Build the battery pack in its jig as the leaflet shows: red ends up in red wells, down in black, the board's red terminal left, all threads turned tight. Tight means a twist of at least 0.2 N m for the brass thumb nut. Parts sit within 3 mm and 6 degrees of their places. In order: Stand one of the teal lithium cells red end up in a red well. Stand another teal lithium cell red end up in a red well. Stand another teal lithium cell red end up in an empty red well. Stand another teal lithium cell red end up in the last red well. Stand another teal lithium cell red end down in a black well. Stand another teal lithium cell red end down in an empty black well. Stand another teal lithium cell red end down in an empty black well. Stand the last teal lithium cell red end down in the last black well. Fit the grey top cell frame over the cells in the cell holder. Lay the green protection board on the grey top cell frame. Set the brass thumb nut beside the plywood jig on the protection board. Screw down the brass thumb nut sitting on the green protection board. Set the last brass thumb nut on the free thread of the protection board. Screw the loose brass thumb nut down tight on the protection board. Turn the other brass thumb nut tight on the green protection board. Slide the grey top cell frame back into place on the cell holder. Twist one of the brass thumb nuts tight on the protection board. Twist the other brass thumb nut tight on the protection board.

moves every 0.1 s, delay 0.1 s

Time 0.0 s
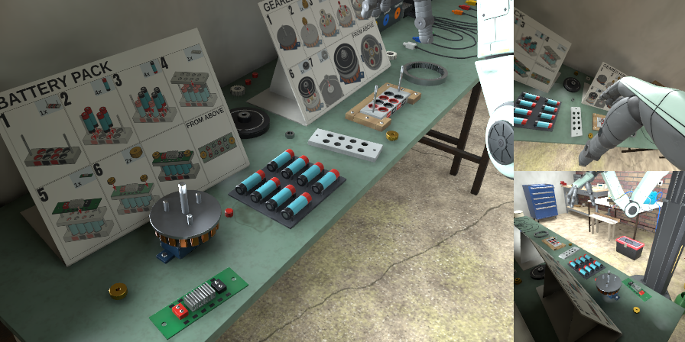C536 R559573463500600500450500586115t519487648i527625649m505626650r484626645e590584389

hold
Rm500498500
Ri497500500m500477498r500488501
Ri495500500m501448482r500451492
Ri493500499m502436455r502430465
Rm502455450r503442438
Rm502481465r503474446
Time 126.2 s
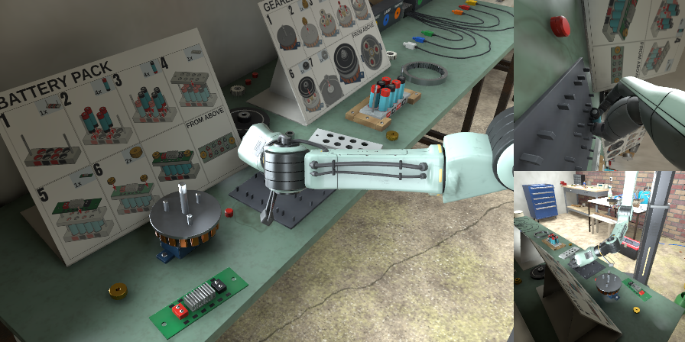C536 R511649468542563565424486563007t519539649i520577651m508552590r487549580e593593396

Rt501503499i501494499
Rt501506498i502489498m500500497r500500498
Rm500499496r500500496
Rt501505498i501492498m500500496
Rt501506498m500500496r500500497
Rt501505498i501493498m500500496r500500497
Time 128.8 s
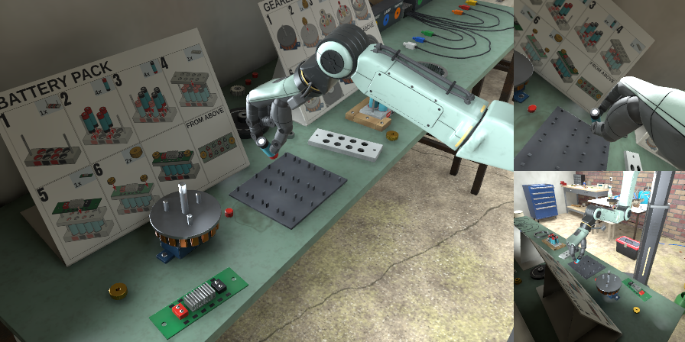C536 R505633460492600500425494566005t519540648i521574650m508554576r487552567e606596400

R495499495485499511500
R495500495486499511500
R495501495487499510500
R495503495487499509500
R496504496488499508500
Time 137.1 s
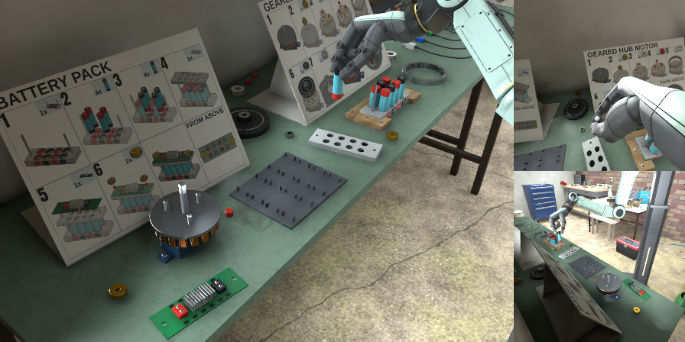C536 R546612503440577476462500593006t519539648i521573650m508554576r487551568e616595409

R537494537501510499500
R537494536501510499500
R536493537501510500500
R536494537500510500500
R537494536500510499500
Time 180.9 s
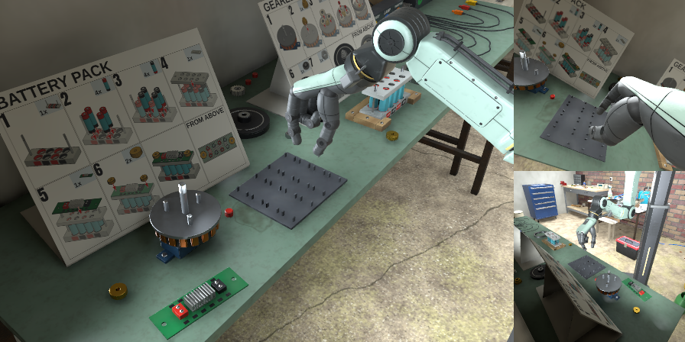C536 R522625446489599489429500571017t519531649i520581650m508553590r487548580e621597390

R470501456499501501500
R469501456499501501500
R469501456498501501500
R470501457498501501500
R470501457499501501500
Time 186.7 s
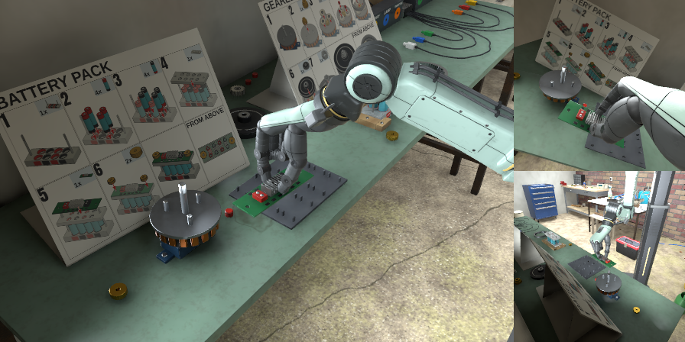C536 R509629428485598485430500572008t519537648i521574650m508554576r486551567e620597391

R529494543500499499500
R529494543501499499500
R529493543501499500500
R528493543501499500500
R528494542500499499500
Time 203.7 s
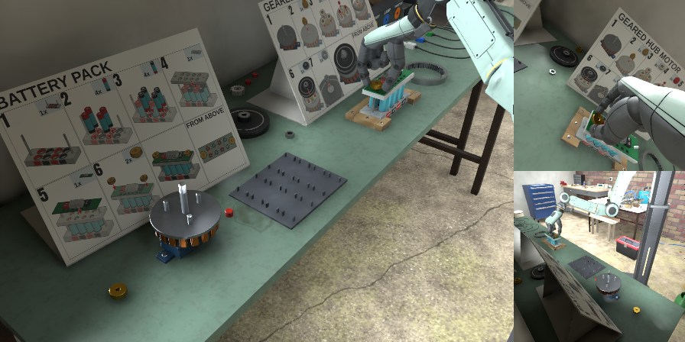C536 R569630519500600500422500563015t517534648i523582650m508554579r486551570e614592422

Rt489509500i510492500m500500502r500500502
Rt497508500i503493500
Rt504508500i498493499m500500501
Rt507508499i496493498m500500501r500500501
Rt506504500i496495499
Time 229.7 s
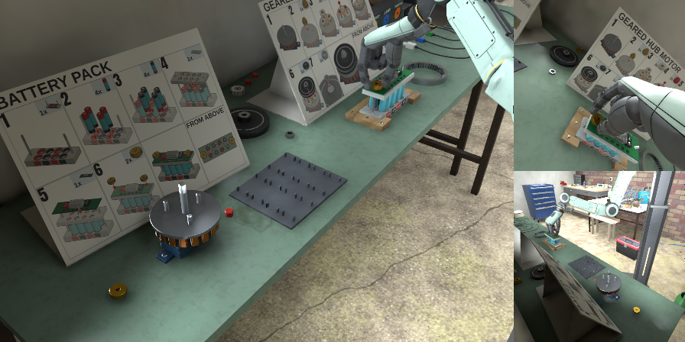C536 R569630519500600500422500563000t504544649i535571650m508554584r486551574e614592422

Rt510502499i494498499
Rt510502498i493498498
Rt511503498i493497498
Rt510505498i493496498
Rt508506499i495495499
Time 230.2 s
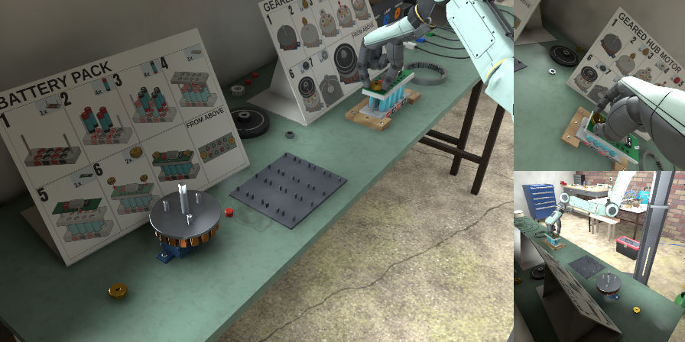C536 R569630519500600500422500563008t513539648i526577650m508554584r486551574e614592422

Rt504500500i497501500
Rt502497500i499503500
Rt501496500i500504500
Rt497497500i504503500
Rt490500500i510500500
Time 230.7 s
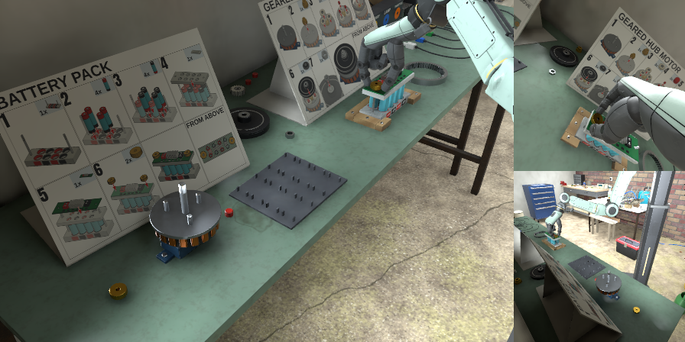C536 R569630519500600500422500563014t519535648i521581650m508554584r486551574e614592422

Rt485505500i515495500
Rt485509500i513492500
Rt492509499i507492499
Rt500509499i500492499
Rt506508499i496492499
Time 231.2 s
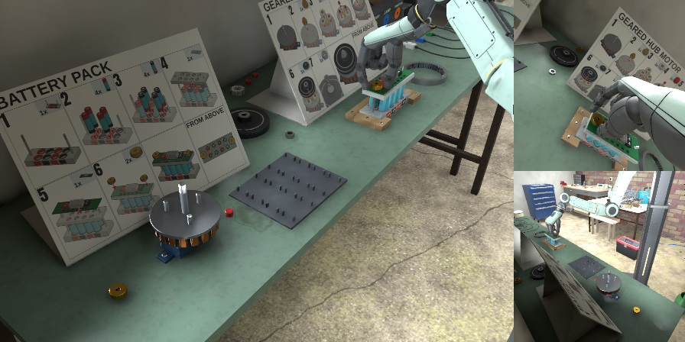C536 R569630519500600500422500563004t501541649i538575650m508554584r486551574e614592422

Rt506507500i495493499
Rt506504500i496497499
Rt507503500
Rt508502499i496498498
Rt509502499i494498499
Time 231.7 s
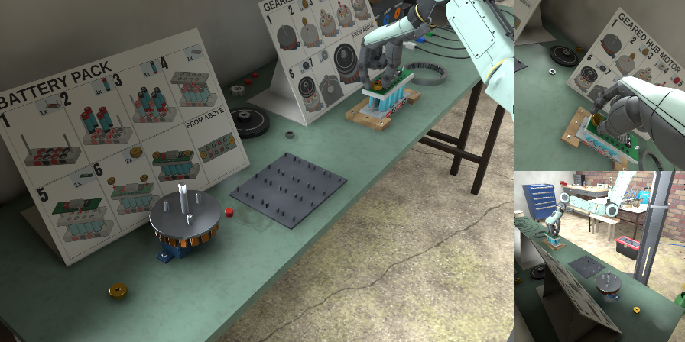C536 R569630519500600500422500563000t504544649i534572650m508554584r486551574e614592422

Rt510502499i493498499
Rt511503499i493498499
Rt511504498i494496498
Rt510505498i495495498
hold
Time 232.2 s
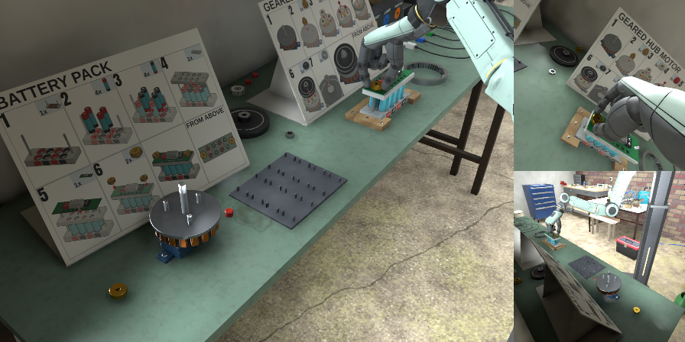C536 R569630519500600500422500563008t514538649i525578650m508554584r486551574e614592422

Rt504498500i498502500
Rt502496500i499505500
Rt499496500i501504500
Rt492499500i507501500
Rt486503500i513496500
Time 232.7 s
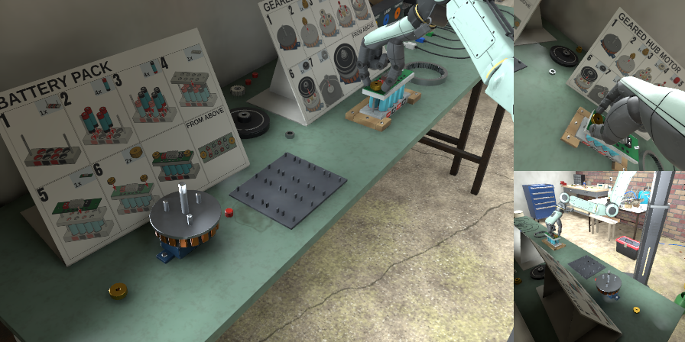C536 R569630519500600500422500563015t519534648i521582650m508554584r486551574e614592422

Rt484508500i515493500
Rt489509500i510492500
Rt497508499i503493499
Rt504508499i497492499
Rt506508499i495493498
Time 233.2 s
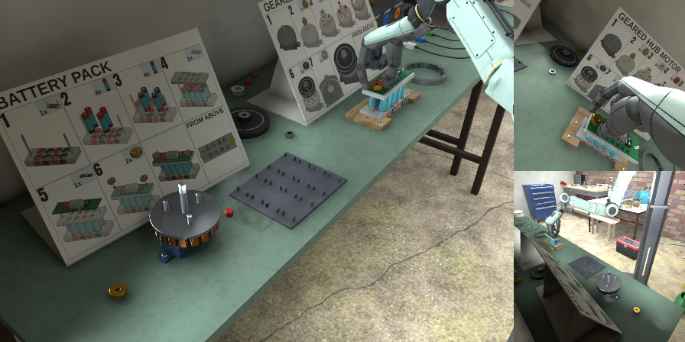C536 R569630519500600500422500563002t501542648i538574650m508554584r486551574e614592422

Rt506504500i496496499
Rt506503500
Rt508502500i496498499
Rt509502499i495499499
Rt510502499i493499499
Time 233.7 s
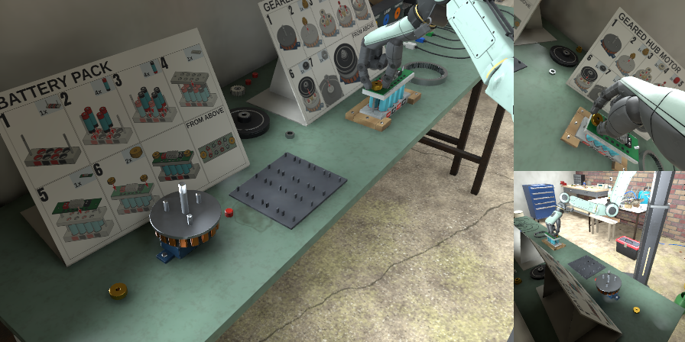C536 R569630519500600500422500563001t505543648i534572650m508554584r486551574e614592422

Rt511503499i493498499
Rt511504499i493497499
Rt510505498i494496498
Rt508506498
Rt504499500i497501500
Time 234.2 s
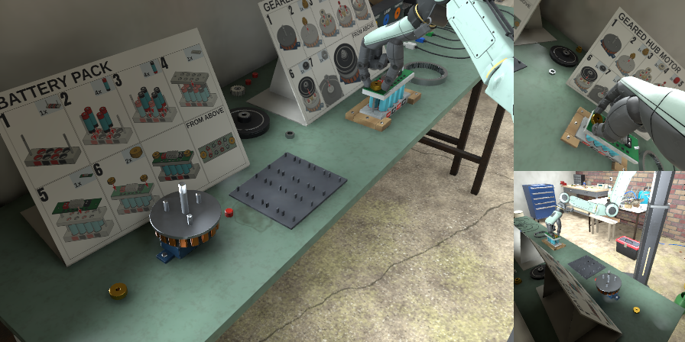C536 R569630519500600500422500563009t516538649i523578650m508554584r486551574e614592422

Rt502496500i499504500
Rt501496500i500504500
Rt496497500i505502500
Rt489501500i511498500
Rt484506500i515494500
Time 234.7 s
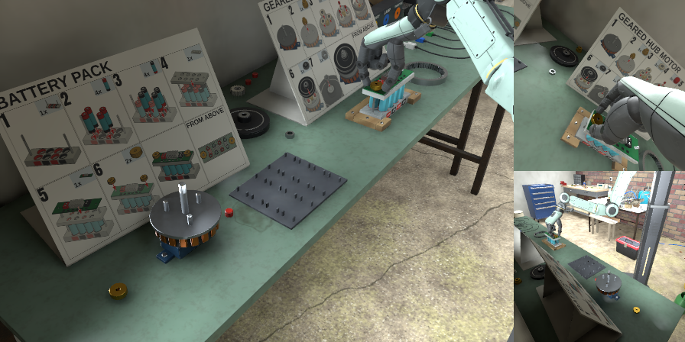C536 R569630519500600500422500563015t518534648i522582650m508554584r486551574e614592422

Rt486509500i513492500
Rt494509499i506493499
Rt501509499i499493499
Rt506508499i495492499
Rt506505500
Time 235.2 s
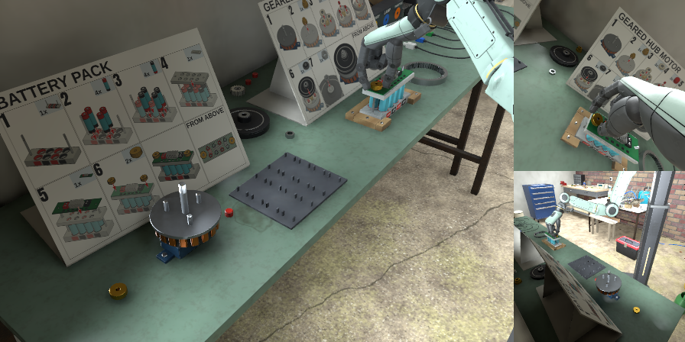C536 R569630519500600500422500563001t502544648i538573649m508554584r486551574e614592422

Rt506504500i497497499
R500501500t507503500i496498499
Rt508502499i495499498
Rt510502499i494499499
Rt510502499i493498499
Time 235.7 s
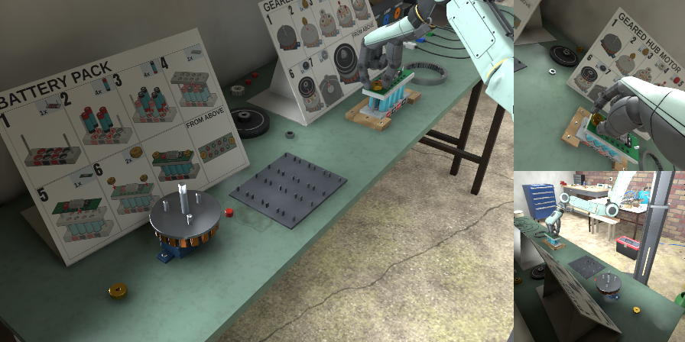C536 R569630519500600500422500563002t506543649i533573650m508554584r486551574e614592422

R500500500t511503499i493497499
Rt510504498i493496498
Rt509505498i495495498
Rt505500500i496500500
Rt503497500i499503500
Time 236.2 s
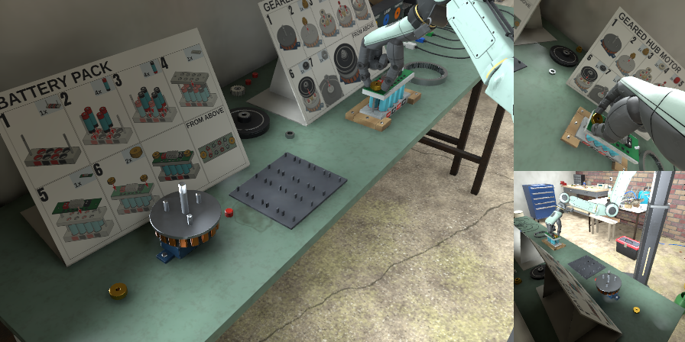C536 R569630519500600500422500563009t517538648i522578650m508554584r486551574e614592422

Rt502496500i500504500
Rt498497500i503503500
Rt491500500i508500500
Rt485504500i514496500
Rt484508500i514492500
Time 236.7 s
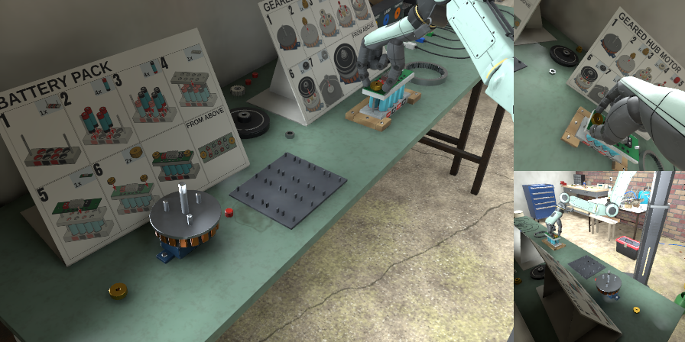C536 R569630519500600500422500563015t516534649i524582650m508554584r486551574e614592422

Rt491509499i509492499
Rt499508499i502492499
Rt505508500i497493499
Rt506507500i495493499
Rt506504500i496496499
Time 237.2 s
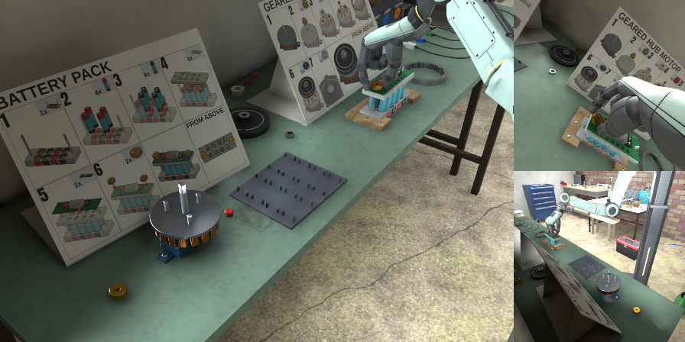C536 R569630519500600500422500563000t503544648i537571649m508554584r486551574e614592422

Rt506503499i496497499
Rt508502499i496498499
Rt509502499i495499498
Rt510502499i493499498
Rt511503499i493498499
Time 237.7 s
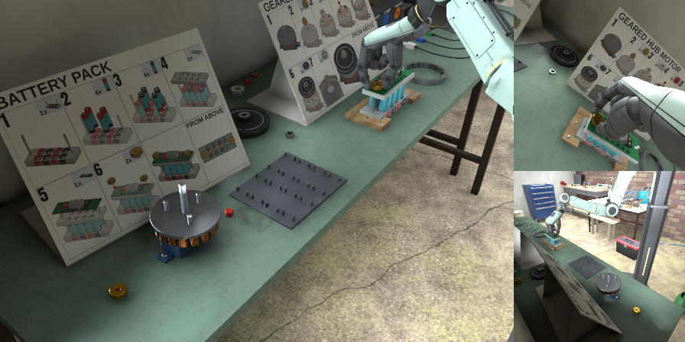C536 R569630519500600500422500563003t507542648i532574650m508554584r486551574e614592422

Rt511504499i493497499
Rt509505499i494495499
Rt508506498
Rt503498500i497501500
Rt501496499i499504499
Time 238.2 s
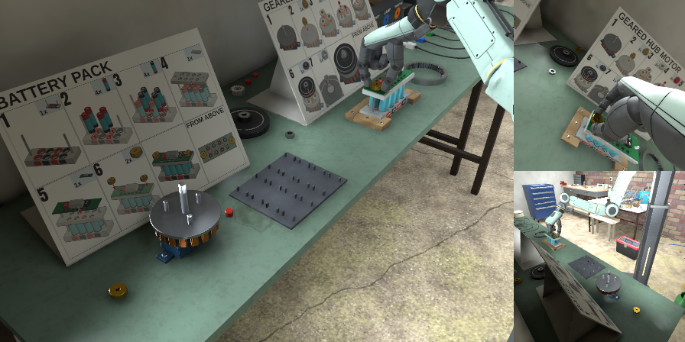C536 R569630519500600500422500563010t518538649i521579650m508554584r486551574e614592422

Rt500496500i501504500
Rt494498500i506502500
Rt487502500i512498500
Rt484507500i515493500
Rt488509500i512492500
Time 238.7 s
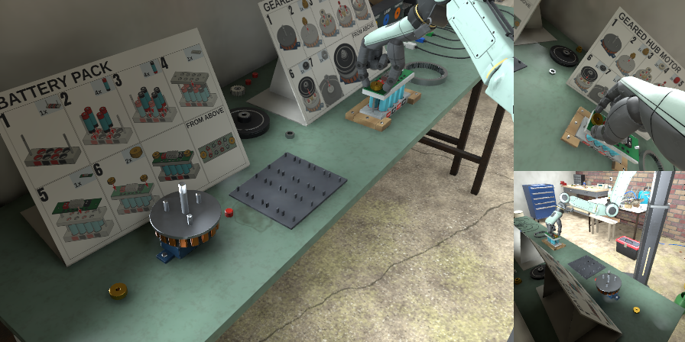C536 R569630519500600500422500563015t513534649i527582650m508554584r486551574e614592422

Rt496509500i505492500
Rt503508499i498492499
Rt506508499i495492498
Rt506505500i496495499
Rt506504500i497497499
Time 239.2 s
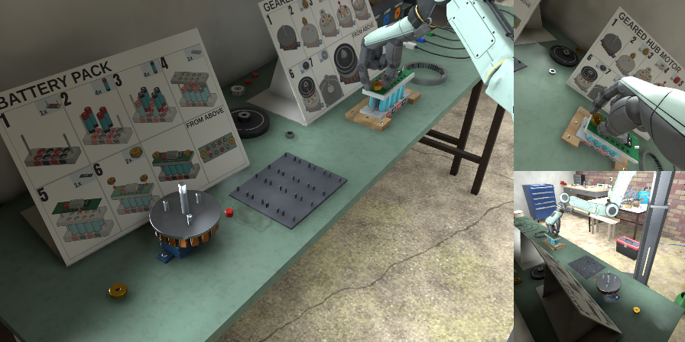C536 R569630519500600500422500563000t504545648i536571650m508554584r486551574e614592422

Rt507503500i496498499
Rt508502499i495499499
Rt510502499i494499499
Rt510502498i493498498
Rt510503498i493497498
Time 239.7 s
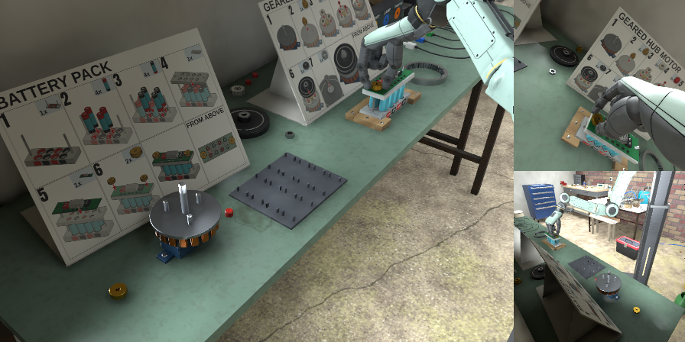C536 R569630519500600500422500563004t508541649i531575650m508554584r486551574e614592422

Rt510504498i494496498
Ri495495499
Rt504500500i497501500
Rt502497500i499503500
Rt501496500i500504500
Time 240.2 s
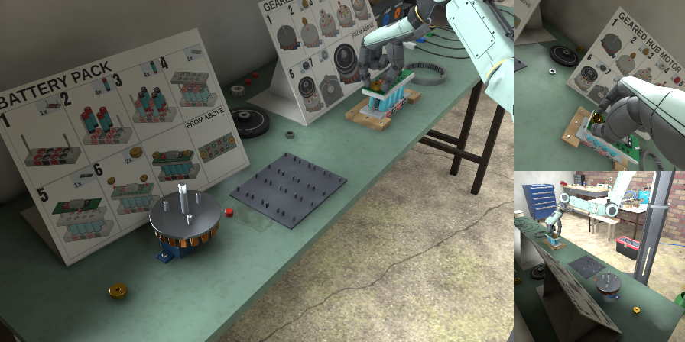C536 R569630519500600500422500563010t518537648i521579650m508554584r486551574e614592422

Rt497497500i504503500
Rt490500500i510499500
Rt485505500i514495500
Rt486509500i513492500
Rt493509500i507492500
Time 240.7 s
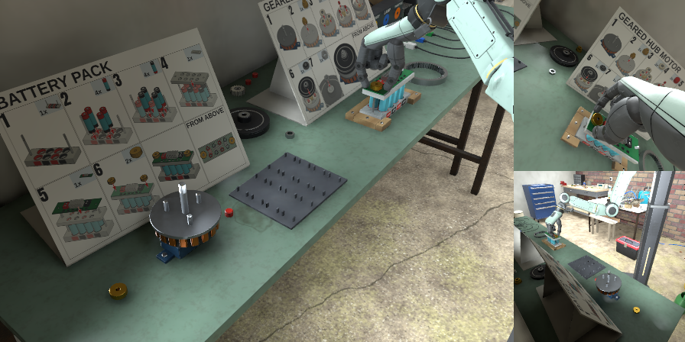C536 R569630519500600500422500563013t509535648i532580650m508554584r486551574e614592422

Rt500508500i500492499
Rt505508499i495492498
Rt506507499i495493498
Rt506504499i497497499
Rt506504500
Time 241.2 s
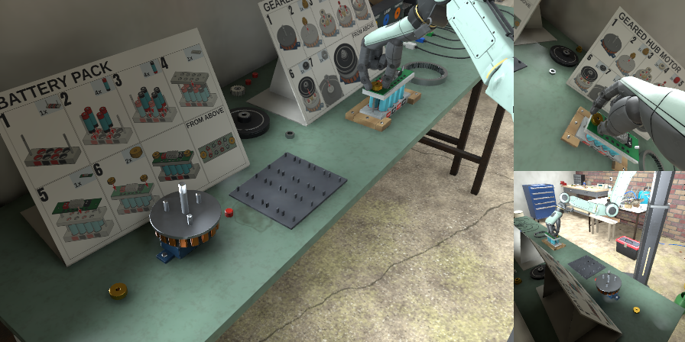C536 R569630519500600500422500563000t503545648i535571650m508554584r486551574e614592422

Rt506504500i498497499
Rt506504500
Ri497497499
Rt506504499i497497499
Ri497497499
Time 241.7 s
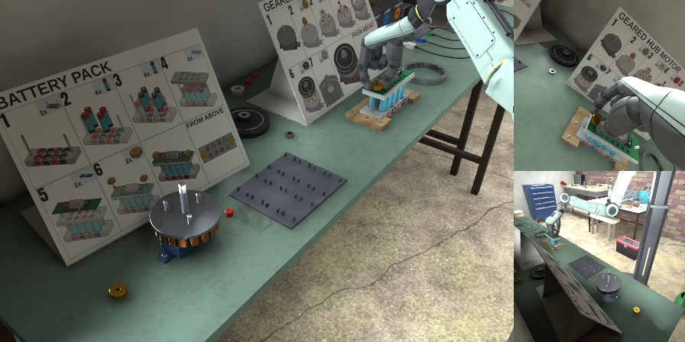C536 R569630519500600500422500563001t505543649i534572650m508554584r486551574e614592422

Rt506504499
Ri498497499
R500500500t500499500i501502500
Rt497497500i503504500
hold
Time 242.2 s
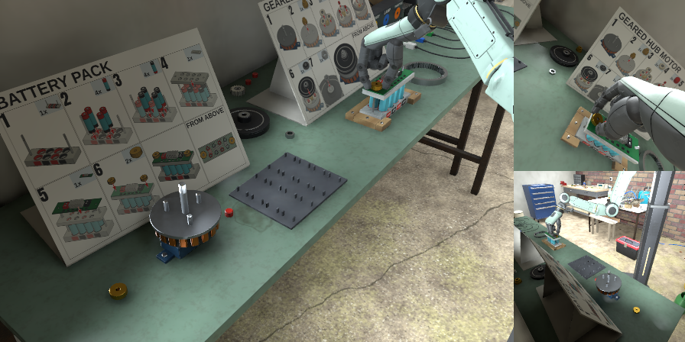C536 R569630519500600500422500563004t507541648i533574650m508554584r486551574e614592422

Rt497500500i503501500
Rt497502500i503498500
Rt496503500i503497500
Rt498504500i502497500
Rt501505500i499496499
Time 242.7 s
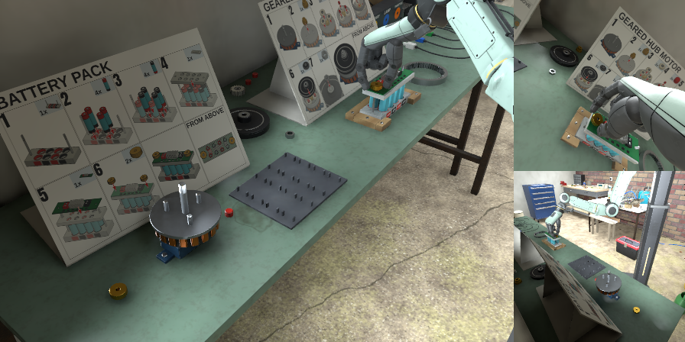C536 R569630519500600500422500563005t501541648i538575650m508554584r486551574e614592422

Rt505507500i496494499
Rt507508499i495493498
Rt506505499i496496499
hold
Rt505504500
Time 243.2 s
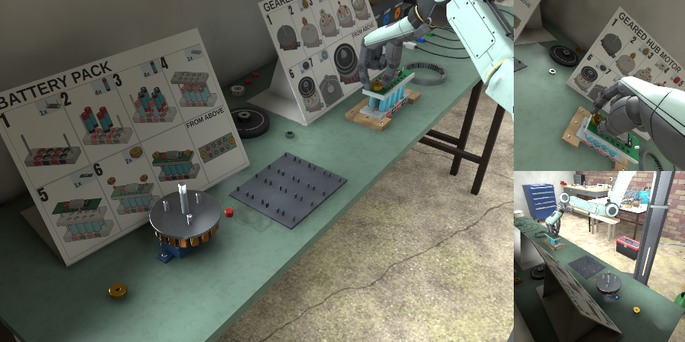C536 R569630519500600500422500563000t504545648i535571650m508554584r486551574e614592422

hold
hold
hold
Rt506504500
hold
hold
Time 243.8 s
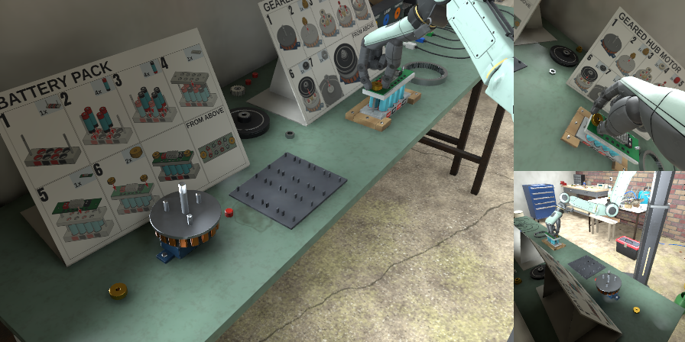C536 R569630519500600500422500563000t504544649i534571650m508554584r486551574e614592422

Rt504505499
Rt500501500i501500500
Rt497498500i503503500
Rt498497500i503504500
Rt502494500i498506500
Rt509492500i491508500
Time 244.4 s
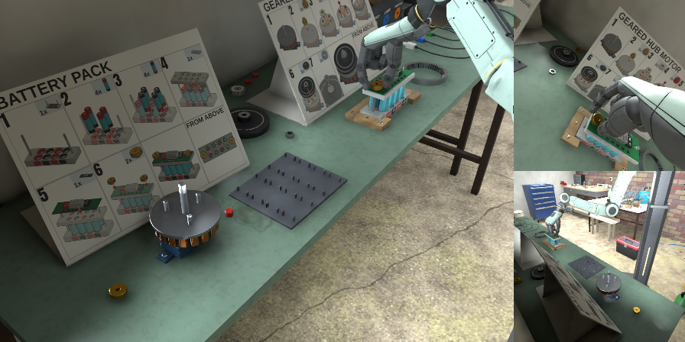C536 R569630519500600500422500563004t502542648i537575650m508554584r486551574e614592422

Rt515492500i486507500
Rt501500500i499500500
Rt499500500i500499500m500499502r500500501
Rt506496500i495500500m500499505r500498504
Rm500499505r500498505
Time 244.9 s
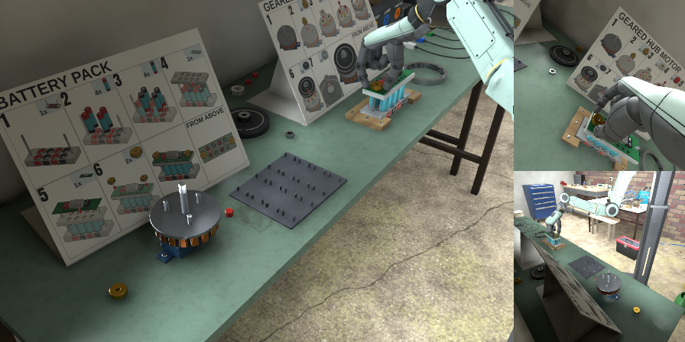C536 R569630519500600500422500563012t510536649i529580650m508553585r486551575e614592422

Ri494501500
R500497500t502498500i497501500
R500487500t501498500i498502500m500500501
R498476498500499500500
R491467494500497500500
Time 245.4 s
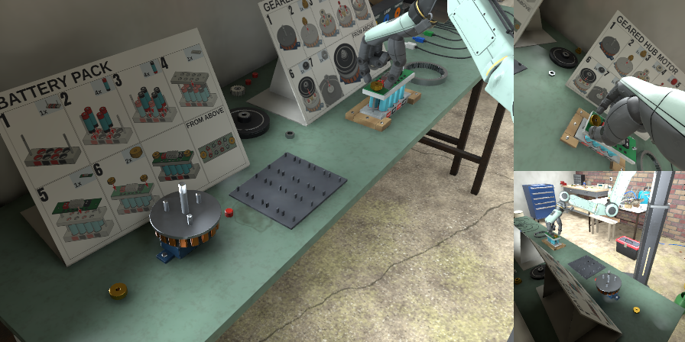C536 R569626519500600500422500563019t519530649i520583650m508553589r486549580e614592423

R481465489500495500500t500499500
R468472481500495500500
R459480474500495500500
R456485472500494500500
R456487472499493500500
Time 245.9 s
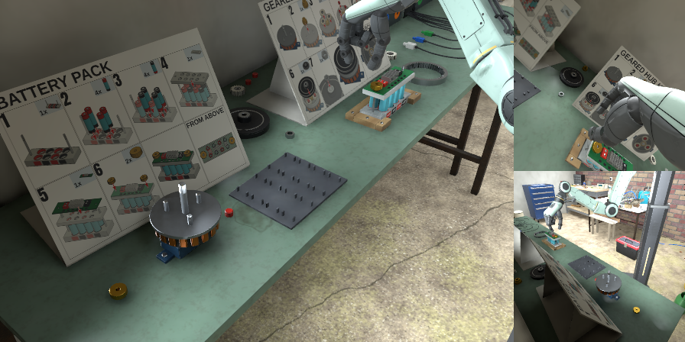C536 R553611509500600501417500556020t519529649i520583650m508553590r486549580e609591424

R456488471499493500500
R456490470500494500500
R457492469500494501500
R457493467499493501500
R458495466499493501500
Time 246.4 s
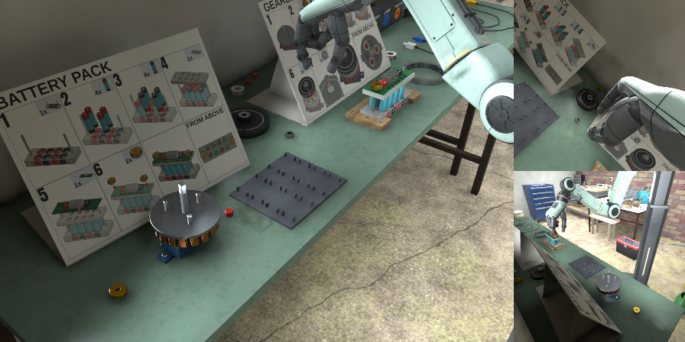C536 R529606492501600501411500545020t519529649i520583650m508553590r486549580e601590421

R459497466500493501500
R460499465500493500500
R460500464499493500500
R460500463499492501500
R461501462500492501500
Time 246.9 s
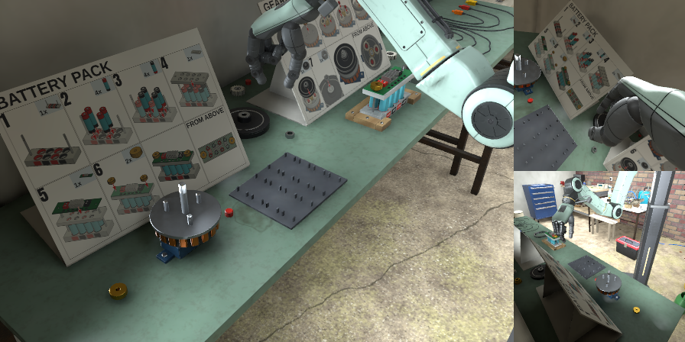C536 R506604472501600500405501532020t519529649i520583650m508553590r486549580e592589417

R463503461500493501500
R464504461500493501500
R465505460500493501500
R466505459499493501500
R466507459499493501500
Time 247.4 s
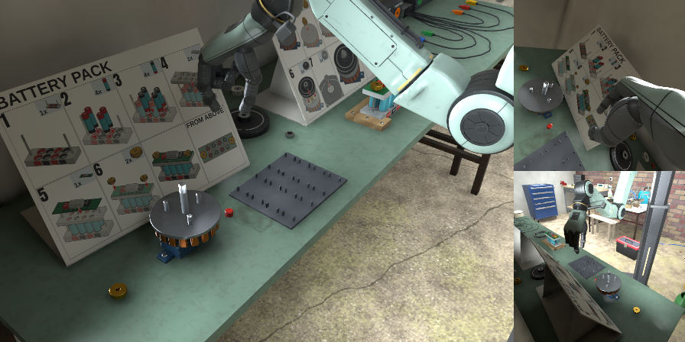C536 R486607449501600501402501518020t519529649i520583650m508553590r486549580e584588412

R467508458500493500500
R469509457500493501500
R470511457500493501500
R471513457500493501500
R472513456499493501500
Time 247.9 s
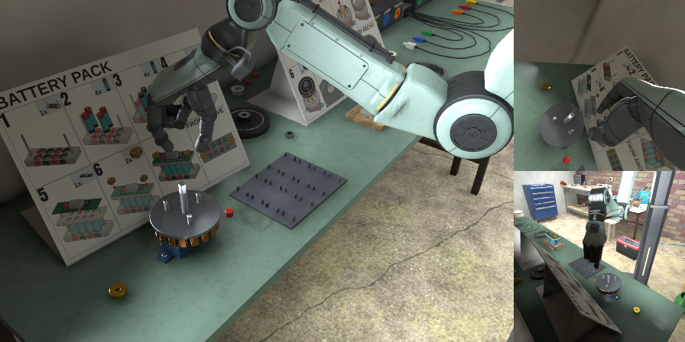C536 R468612425501600501400501505020t519529649i520583650m508553590r486549580e576585405

R473515456499493501500
R474516456500493501500
R475516456500494501500
R476518456500494501500
R477521457500494501500
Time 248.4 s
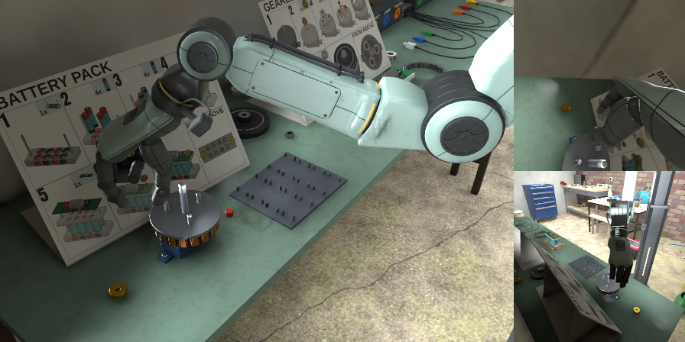C536 R453621400501600501400501492020t519529649i520583650m508553590r486549580e567582398

R479525462499495501500
R485530474499496501500
R492531485500496501500
R498527494500497501500
R500518500
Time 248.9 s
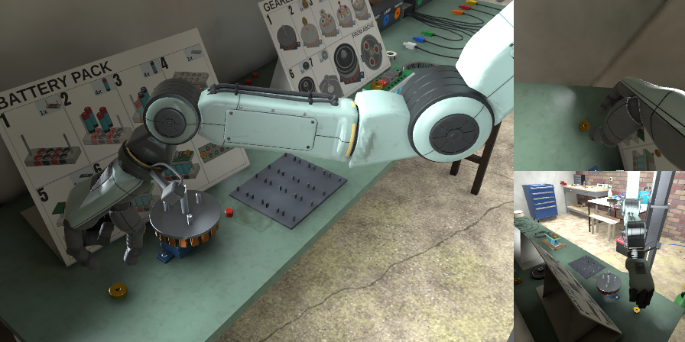C536 R445636384501600501402501482020t519529649i520583650m508553590r486549580e560577392

R500509502
hold
R500500501
hold
hold
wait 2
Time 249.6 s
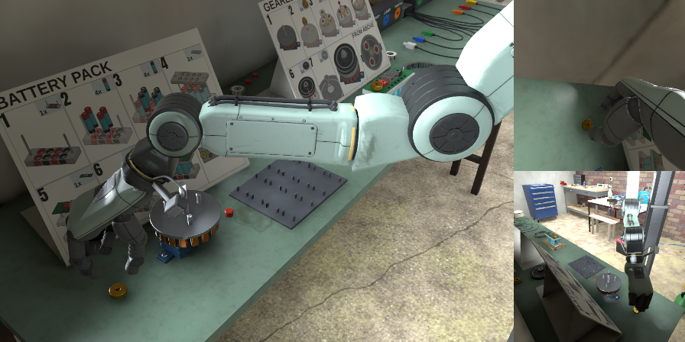C536 R445640384500600501402500482020t519529649i520583650m508553590r486549580e560577392

R500508500
R501517499500499500500
R501519499
R500517500
R500514500
